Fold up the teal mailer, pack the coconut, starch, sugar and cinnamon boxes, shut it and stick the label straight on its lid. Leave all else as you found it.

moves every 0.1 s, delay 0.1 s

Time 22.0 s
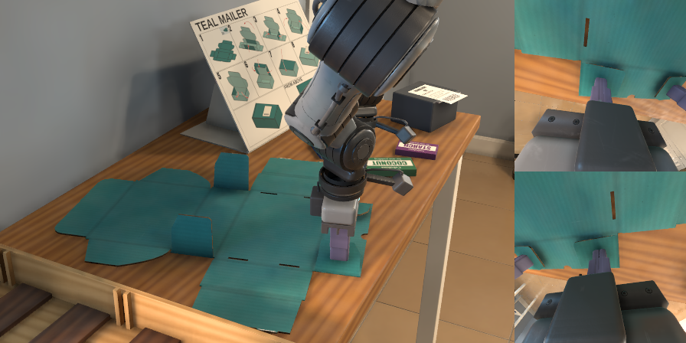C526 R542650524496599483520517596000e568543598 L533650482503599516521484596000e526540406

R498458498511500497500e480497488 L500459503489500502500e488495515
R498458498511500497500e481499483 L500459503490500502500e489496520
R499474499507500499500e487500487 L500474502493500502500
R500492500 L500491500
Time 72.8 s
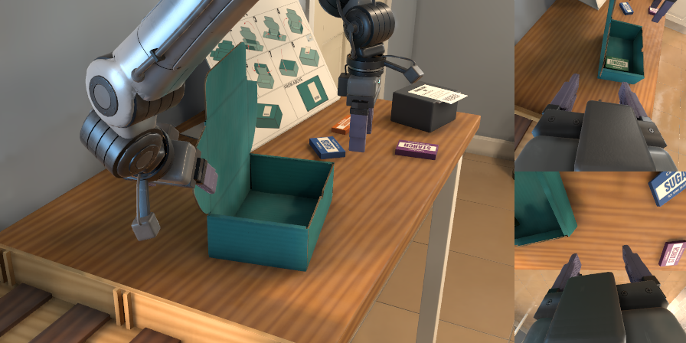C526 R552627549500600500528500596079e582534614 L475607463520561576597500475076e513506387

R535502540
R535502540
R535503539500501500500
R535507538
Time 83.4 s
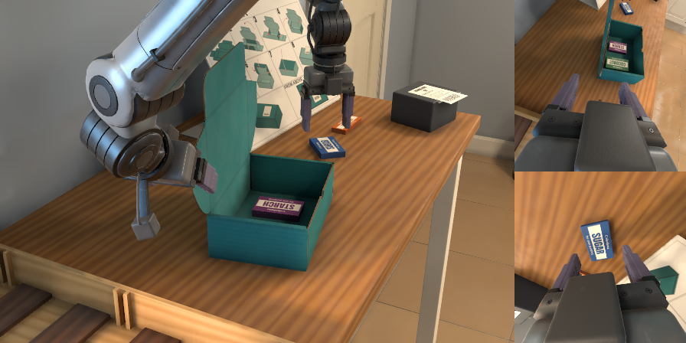C526 R537641594500600500402500478079e577516625 L475607464520561576597500475076e513506387

hold
hold
hold
R500511500
R501523500500499500500
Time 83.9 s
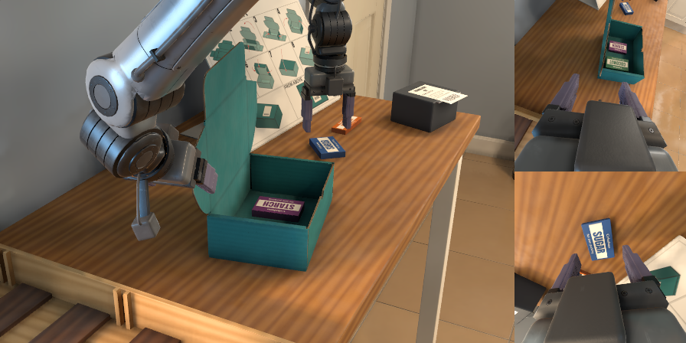C526 R537643594500600500403500477079e577517624 L475607464520561576597500475076e513506387

R501525499
R500519500
R500511500
hold
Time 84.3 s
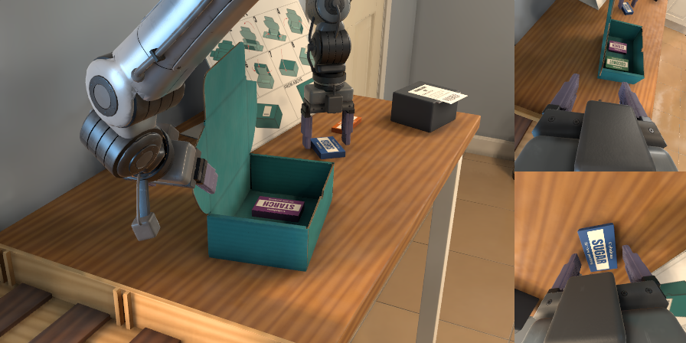C526 R537651594500600500403500476079e575522621 L475607463520561576597500475076e513506387

hold
hold
R500500500500500500473
hold
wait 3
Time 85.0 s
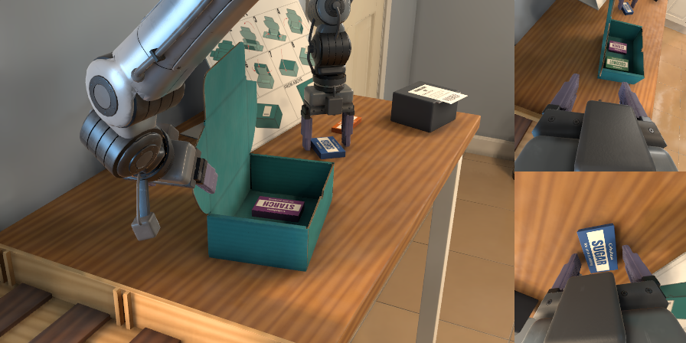C526 R537651594500600500403500476070e575522621 L475607463520561576597500475076e513506387

hold
hold
hold
R500490500
R500474499
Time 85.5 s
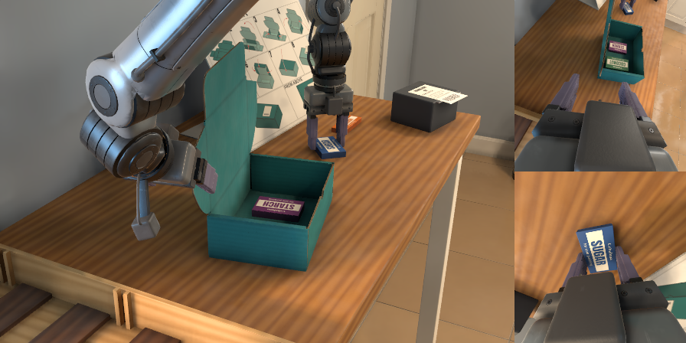C526 R537651594500600500403500476054e575521622 L475607463520561576597500475076e513506387

R497465495500504500500
R495467488500510500500
R494473481500515500500
R493477477500517500500
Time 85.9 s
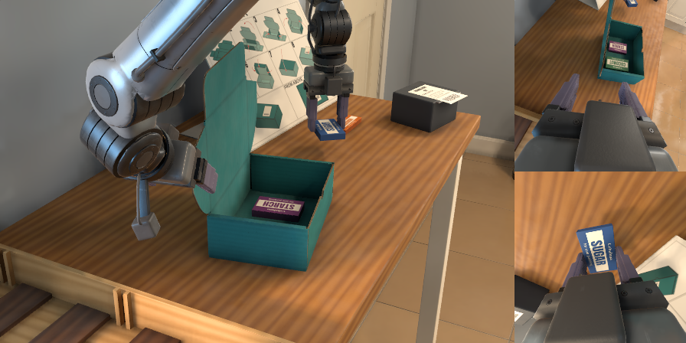C526 R536637590500600500401500487054e577515626 L475607463520561576597500475076e513506387

R492481475500518500500e491499497
R491484474500519500500
R491487474500519500500
R491489472500518500500
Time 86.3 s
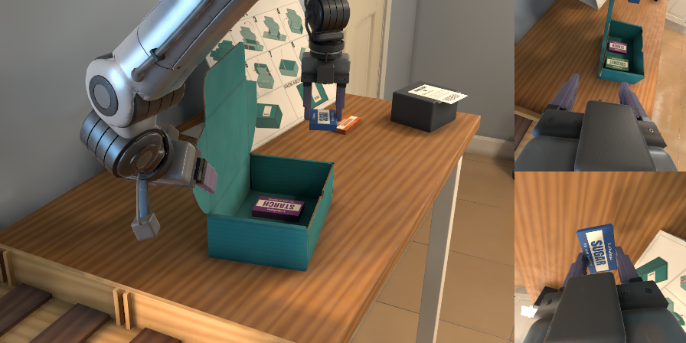C526 R532629579499600500401499515054e573516623 L475607463520561576597500475076e513506387

R491493471500518500500
R491496470500518500500
R491498469500519500500
R491500468499519499500
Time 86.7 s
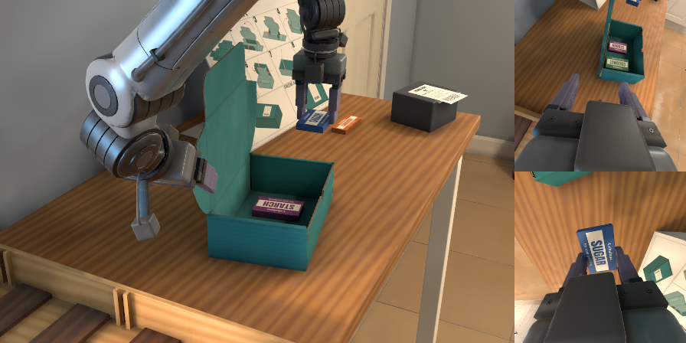C526 R529626568499600501408499538054e569520619 L475607463520561576597500475076e513506387

R490500469499518500500
R490500469500518500500e482512480
R490500468500518500500
R489499469500518500500
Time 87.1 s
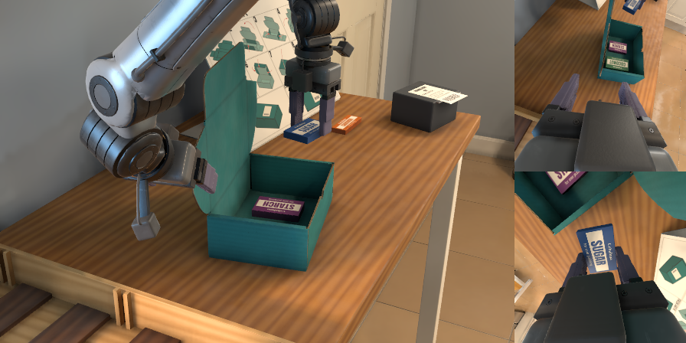C526 R525626554500600500422500563054e562526611 L475607464520561576597500475076e513506387

R491499470500519500500
R491500469500519500500
R490500468500518500500
R490500468500518500500
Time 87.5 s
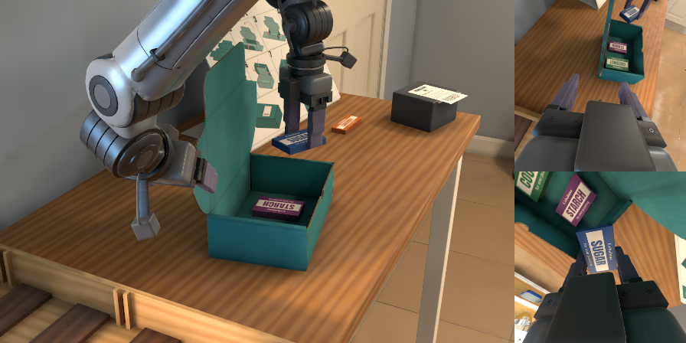C526 R520626540500600500443500582054e556532600 L475607464520561576597500475076e513506387

R490500469500518500500
R490500469500518500500
R490500469500518500500
R491500469500518500500
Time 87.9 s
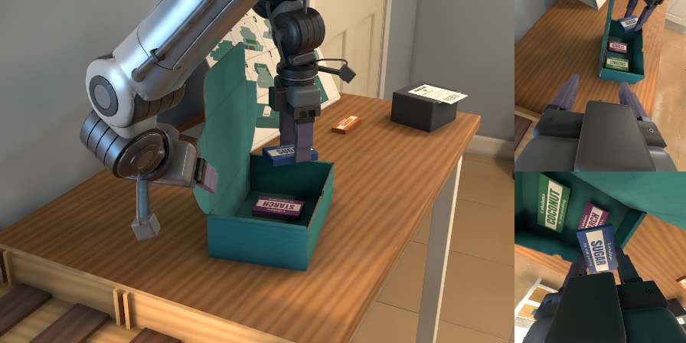C526 R515626524500600500471500596054e549538585 L475607463520561576597500475076e513506387

R491500469500519500500e489504470
R490499469500519500500
R489499469500518500500
R491501470500518500500
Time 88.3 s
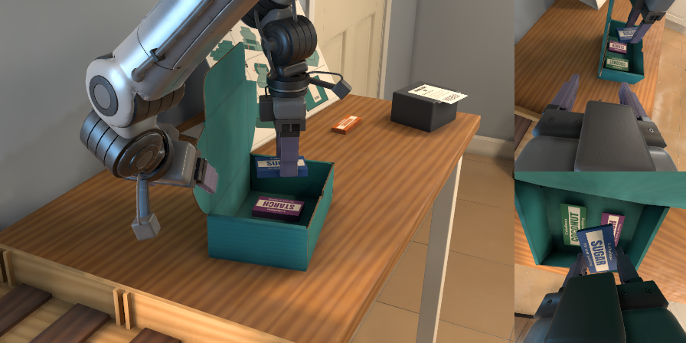C526 R512626512500600500496500600054e546539575 L475607463520561576597500475076e513506387

R492507472500517501500
R493516476500514501500
R495527483500509500500
R497539492500504500500
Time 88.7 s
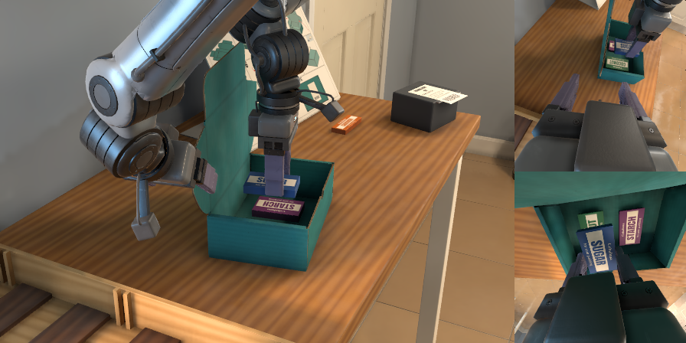C526 R508630500500600500522500598054e545541561 L475607463520561576597500475076e513506387

R499539498
R500529500
R500516501
R500506501
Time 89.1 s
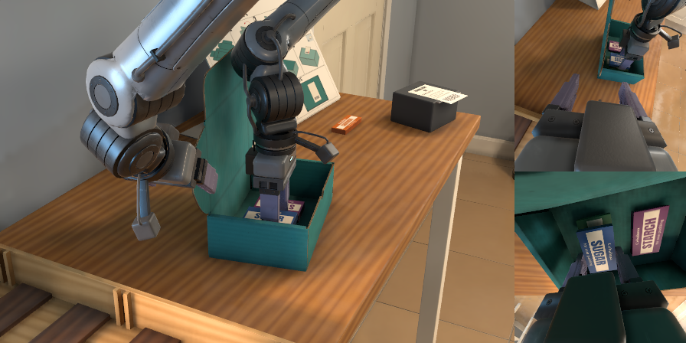C526 R507646498500600500525500597054e547544553 L475607463520561576597500475076e513506387

hold
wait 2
R500500500500500500513
hold
hold
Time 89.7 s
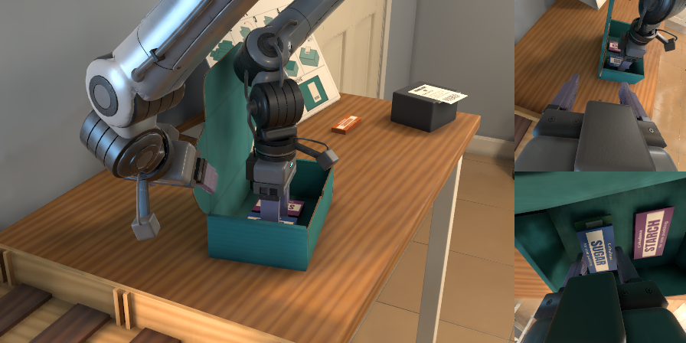C526 R507646498500600500525500597054e547544553 L475607463520561576597500475076e513506387

hold
hold
hold
R500491500
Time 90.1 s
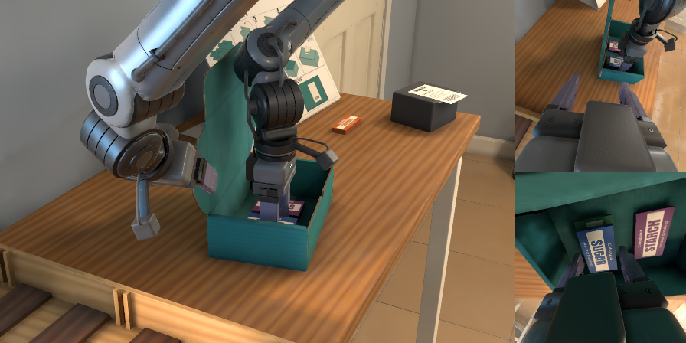C526 R507646498500600500525500597067e547544553 L475607463520561576597500475076e513506387

R500475500e494495512
R500461504
R502455509500499500500
R507463521500495500500
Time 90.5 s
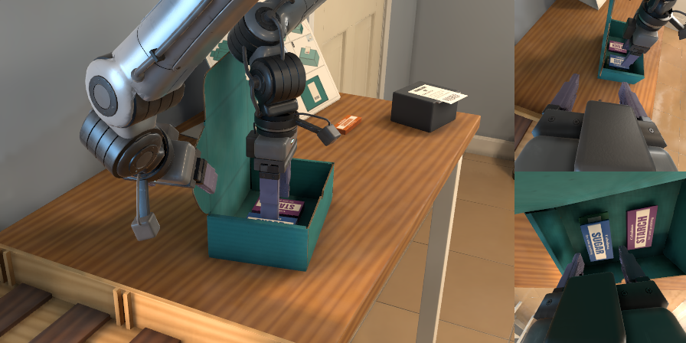C526 R508631499500600500524500597067e545542561 L475607463520561576597500475076e513506387

R513479536500488499500
R517492546501484499500e509495546
R518499550501484500500e508487550
R518502550500484500500e511485550
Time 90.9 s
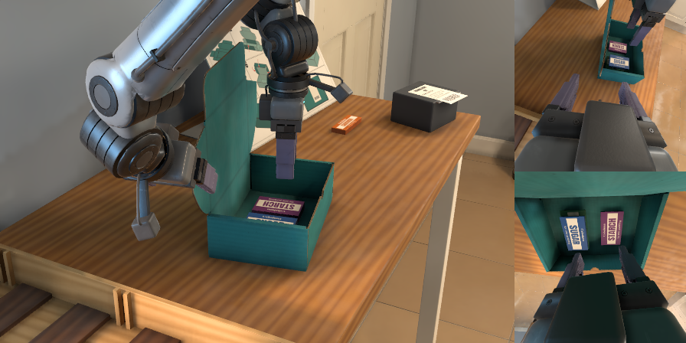C526 R513626515499600500507500600067e547541575 L475607464520561576597500475076e513506387

R518502551500484499500e517487548
R519502551500485499500e521488545
R518501550500485500500
R518502550500484500500
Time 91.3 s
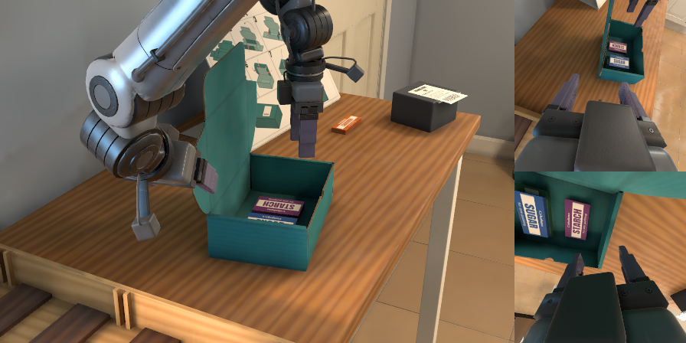C526 R522626540499600500480499598067e557533601 L475607463520561576597500475076e513506387

R518502549500484499500
R517502550500485499500
R517502550500485500500
R518502550500484500500
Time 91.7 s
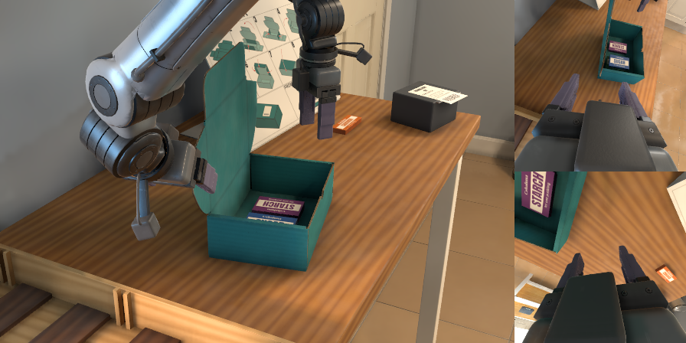C526 R530627562500600500457500590067e569525616 L475607463520561576597500475076e513506387

R518501551500484500500
R517501550500485500500
R517502550500485500500
R518502550500484500500
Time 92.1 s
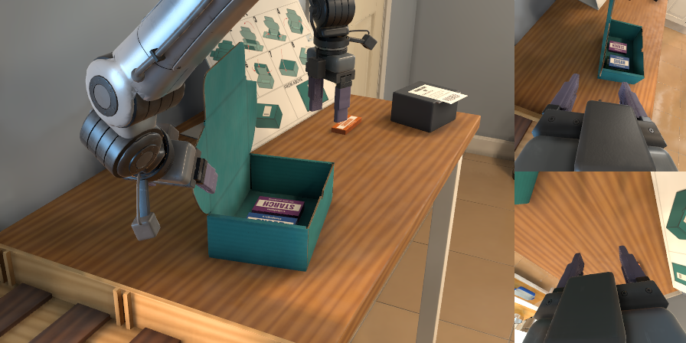C526 R537628585500600500437500578067e582515627 L475607463520561576597500475076e513506387

R518502550500484500500
R517505550500484500500
R517510549500484500500
R517515547500484500500
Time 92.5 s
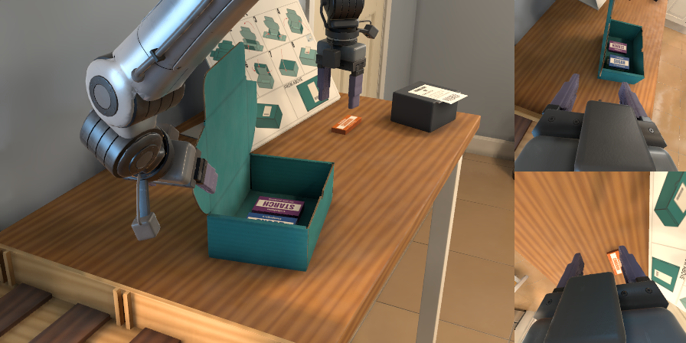C526 R544630604500600500422500562067e590509631 L475607463520561576597500475076e513506387

R517520546500484500500
R515521541500485501500
R512520534500487501500
R508514523500492500500
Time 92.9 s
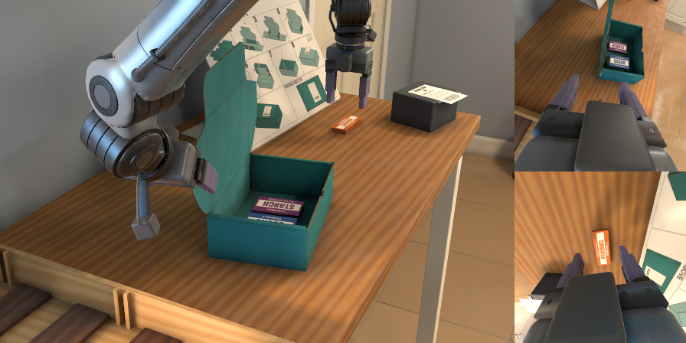C526 R551638623500600500410500543067e594507633 L475607463520561576597500475076e513506387

R503506509500497500500
hold
R500500500
hold
